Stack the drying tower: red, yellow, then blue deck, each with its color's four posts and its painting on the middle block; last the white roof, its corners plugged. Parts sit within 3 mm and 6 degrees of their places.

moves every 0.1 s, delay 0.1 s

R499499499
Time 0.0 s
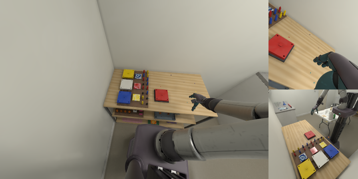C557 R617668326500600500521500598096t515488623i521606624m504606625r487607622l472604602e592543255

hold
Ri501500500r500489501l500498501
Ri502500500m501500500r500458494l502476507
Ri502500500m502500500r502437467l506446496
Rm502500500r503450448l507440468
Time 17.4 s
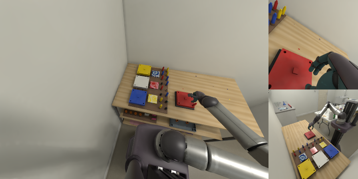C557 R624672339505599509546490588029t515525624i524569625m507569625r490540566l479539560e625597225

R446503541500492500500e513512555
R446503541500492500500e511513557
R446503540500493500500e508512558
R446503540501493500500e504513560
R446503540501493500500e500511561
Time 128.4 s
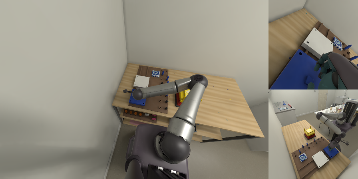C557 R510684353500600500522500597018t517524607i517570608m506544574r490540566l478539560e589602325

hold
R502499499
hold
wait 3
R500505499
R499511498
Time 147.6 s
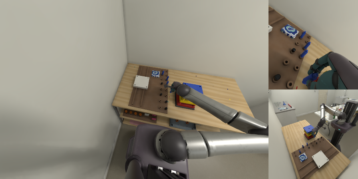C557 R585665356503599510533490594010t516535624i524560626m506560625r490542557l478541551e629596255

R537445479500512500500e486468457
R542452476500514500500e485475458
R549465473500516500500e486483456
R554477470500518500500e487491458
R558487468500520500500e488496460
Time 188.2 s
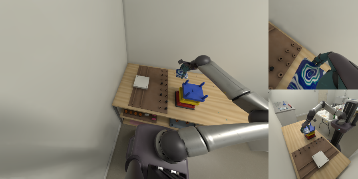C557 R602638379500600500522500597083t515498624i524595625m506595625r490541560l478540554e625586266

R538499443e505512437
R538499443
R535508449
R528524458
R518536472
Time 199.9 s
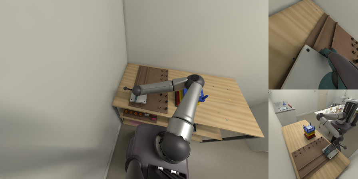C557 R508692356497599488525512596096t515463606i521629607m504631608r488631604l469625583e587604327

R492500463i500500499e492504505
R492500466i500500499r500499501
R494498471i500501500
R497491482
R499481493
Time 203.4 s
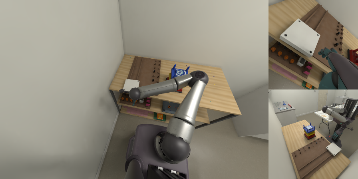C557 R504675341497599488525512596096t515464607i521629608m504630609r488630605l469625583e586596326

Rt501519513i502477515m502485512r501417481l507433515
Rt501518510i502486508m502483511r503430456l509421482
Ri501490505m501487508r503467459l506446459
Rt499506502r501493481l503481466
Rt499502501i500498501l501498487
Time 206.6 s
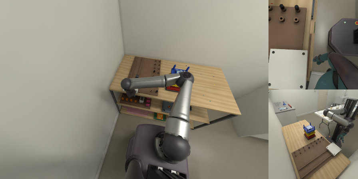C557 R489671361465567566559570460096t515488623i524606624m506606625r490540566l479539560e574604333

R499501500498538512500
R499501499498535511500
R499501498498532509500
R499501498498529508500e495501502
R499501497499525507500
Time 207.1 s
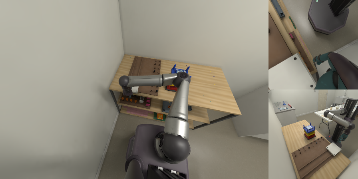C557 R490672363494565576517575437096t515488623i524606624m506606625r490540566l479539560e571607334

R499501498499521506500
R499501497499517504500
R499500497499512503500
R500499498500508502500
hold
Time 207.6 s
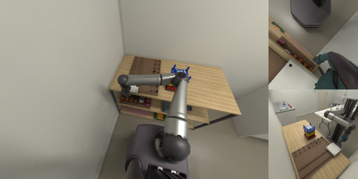C557 R490672362512567573491574434096t515488623i524606624m506606625r490540566l479539560e569607335

R501499499
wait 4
R500500500
hold
hold
hold
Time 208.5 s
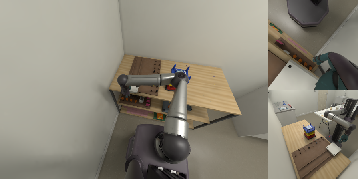C557 R490673362514567573488574434096t515488623i524606624m506606625r490540566l479539560e569607335

R501504500t500504501i500496501m500495500
R501509501t500511501i500488501m500488500
R501514502t500512501i500486501m500488500
R501515502t500513500i500489500m500488500
R501516502t500512500i500489500m500488500
R501516502t500504500i500498500m500497500
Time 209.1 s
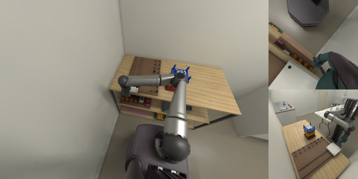C557 R490677363514567573488574434076t515501624i524591626m506593625r490540566l479539560e569609335

R500516503t500516500i500492500m500492500r500501498l500501498
R500515503t500504500i500499500m500498500r500500499l500501500
R501515503t501516499i499492500m500491499r500500498l500500499
R501516503t500496500i500500499m500499500r500500501l500500501
R502517505
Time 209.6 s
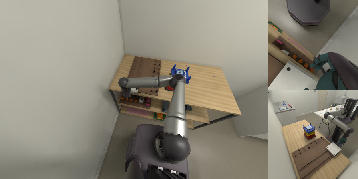C557 R490684365514567573488575434052t516516624i523583626m506583625r490540565l478539559e568612336

R502516509i501502500
R503514514
R504511517
R505506519e500508500
R505502519
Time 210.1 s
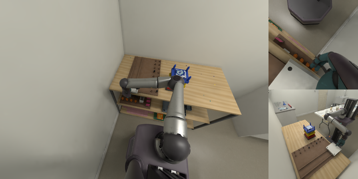C557 R490690369514567573488574434057t515511625i524583625m506582625r490540566l478539559e568616336

R504498514504500500500
R502495506509500499500t500507500i500494500m500494500
R500495498515500497500t500504500i500498500m500499500
R499495493519500496500t501514498i499494499m500494499r500500498l501500499
R499497490522500496500t502524494i499488498m500490497r500500497l501500497
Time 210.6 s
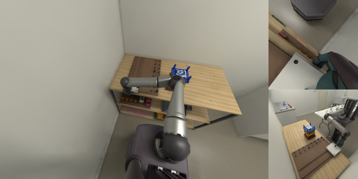C557 R491689375515560578489580441050t515515625i524580626m506579625r490540566l478539559e567614336

R499497490523500496500t502532491i498484498m500485496r500500497
R499497490523499496500t502522493i499488498r500500497l501500497e484498504
R499498490522499496500t501516495i499486497m500486497r500500497
R499498490519500497500t500507498i500489498m500489498r500500497l500500498
R499499492515500498500t499500501i500495500m500495500r500500497l500500498
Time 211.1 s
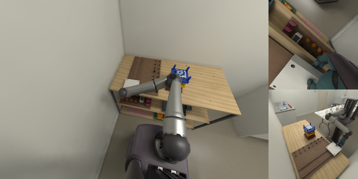C557 R491689372517531593495595469019t517536621i523570624m506570623r490540562l479540556e562614337

R499498495509500499500t499498501i500500501m500500501l500500498
Rt499497501i500502501m500502501r500501497l500501498
R501498499502500500500t500496501r500501498
R501499499t500502500i500496500m500495500r500502500l500501500
Rt501514497i499489498m499490498l500500501
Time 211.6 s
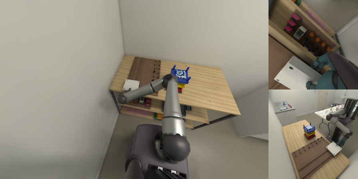C557 R491689370518518597497598482025t516530623i524570625m507570625r490541558l478540552e558615338

Rt502525491i498484496m499485495
Rt503528488i498484495m499484494r499501499l500500499
Rt503529487i498482494m499483493l500501498
Rr500501498
R501498499
R501495499503500499500
R500490499507500498500
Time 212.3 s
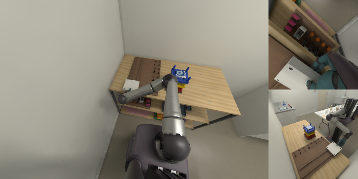C557 R491689370518518597497598483018t515534623i523566625m506567625r490543557l478542551e558615338

R500485499511500497500
R500481498514500497500
R501481499514500497500
R501484499512500497500
R501489499
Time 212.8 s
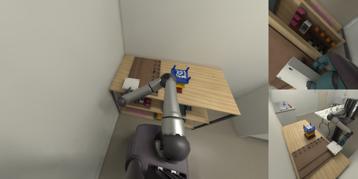C557 R491683370518503598500600496018t515533623i523566625m505566624r490543556l478542551e554613339

R500493498504500499500
hold
hold
R501499499
hold
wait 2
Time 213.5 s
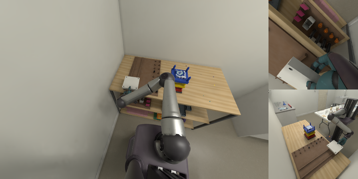C557 R491680370518497598502600502018t515533623i523566625m505566624r490543556l478542551e552612339

R501499500
hold
hold
R501499499
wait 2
R511492499
R521483500
R534473501501501500500
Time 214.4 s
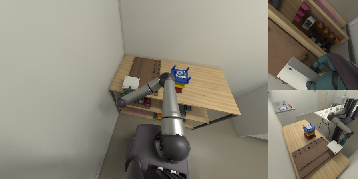C557 R491680370518497598502600502018t515533623i523566625m505566624r490543556l478542551e553612339

R543466502t503530486m500485495
R548463502502501500500
R551461503
R551460503e555465471
R552459502
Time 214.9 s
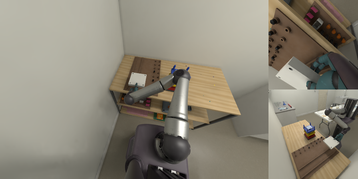C557 R508667371519497598502600503018t515533623i523566625m506566625r490543556l478542551e571599333

R552460502501501500500
R552459502
R551460502
R551460502
R552462502502501500500
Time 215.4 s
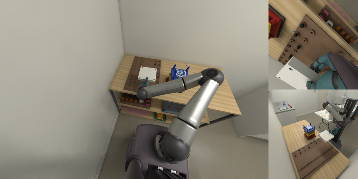C557 R530649373519496598502600503018t515533623i523566625m506566625r490543556l478542551e593582316

R553464503
R556469503
R559475503e533488434
R562483503
R563489503501501499500
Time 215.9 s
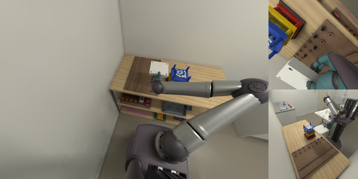C557 R553635375520496598501600504018t515533623i523566625m506566625r490543556l478542551e609571289

R564493503
R563495503
R564497503501501500500
R563499503
R563501503
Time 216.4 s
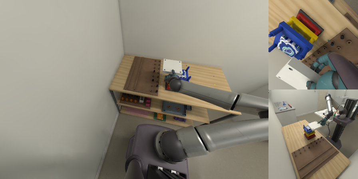C557 R579632376521495598502600504018t515533623i523566625m506566625r490543556l478542551e618571266

R560502503
R550505502
R537509501
R521514500
R509516499
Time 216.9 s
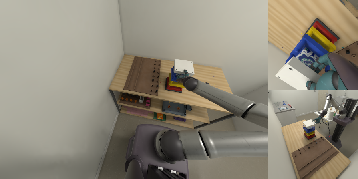C557 R603634378522495598502600504018t515533623i523566625m506566625r490543556l478542551e620572254

R502513499
hold
hold
hold
hold
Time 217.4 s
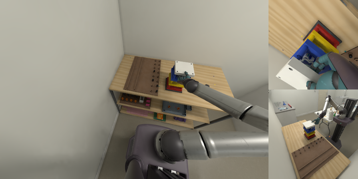C557 R605639378522495598502600504018t515533623i523566625m506566625r490543556l478542551e622577254

hold
R499498499
R498498499
hold
R498498499
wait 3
R500500499
R500501499501499501500
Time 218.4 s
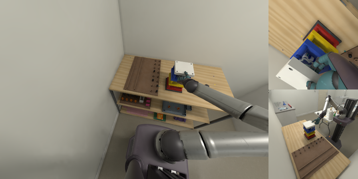C557 R605639378522495598502600504018t515533623i523566625m506566625r490543556l478542551e622577254

hold
R500500499
R499501499
R499503499
R499505499
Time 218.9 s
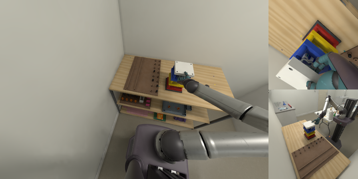C557 R605640378521495598501600505018t515533623i523566625m506566625r490543556l478542551e623578254

R499505499
R500503499t503531485i498484495
hold
hold
hold
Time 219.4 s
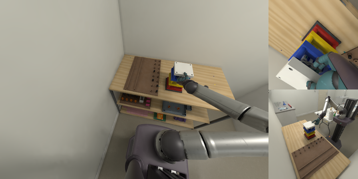C557 R605642378521495598501600505018t515533623i523566625m506566625r490543556l478542551e624580254

R499499500
R499500500
R499502500
R499504499
R499504499
R499502499500500500500t502524490i499488496m500488495
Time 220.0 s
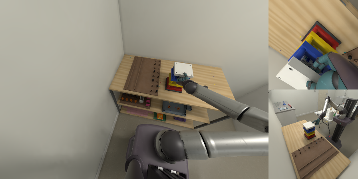C557 R605643378521495598501600505018t515533623i523566625m506566625r490543556l478542551e624581255

Rt500508498i499496499m500496499
Rt500499500i500501500m500501500
Rt500497500i500504500m500503500
Rt500496499i500505500m500505500
Rt500488500i500510500m500510500r500499502l500499501
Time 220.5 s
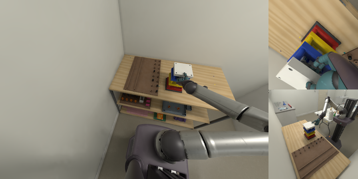C557 R605643378521496598501600504024t515530624i523569625m506568625r490543556l478542551e624581255

Rt500490500i500505500m500506500r500497504l501498505
Rt500494501m500502500r500498506l500499504
R499499498i500499500r500499503l500499503
R498499492r500500502l500500502
R496499484r500500502
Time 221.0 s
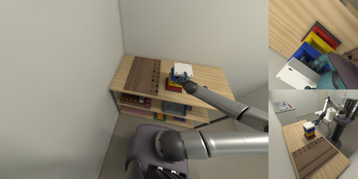C557 R605643378521495598501600505040t515520624i523575625m506574625r490541562l478540556e624582255

R495497476l501500502e499498479
R494494472r500500502e497495474
R493486469r500500502l500500502e492486469
R492479467r500500502e486477466
R493477469l500500501e482473467
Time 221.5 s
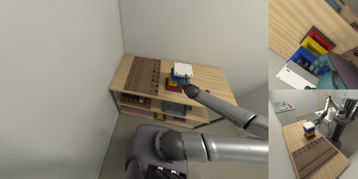C557 R603641368521495598501600505039t515520624i523574625m506574625r490540565l478540559e623580246

R494480475e483476472
R496488484e488485482
Re494493491
hold
hold
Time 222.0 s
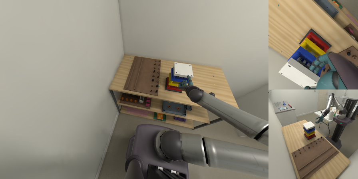C557 R601634360521495598501600505039t515520624i523574625m506574625r490541566l478540559e617571236

hold
R499499500500499499500
R498498501500498499500
R495496504501496498500
R491494507503494497500
R486491511505491496500e504505505
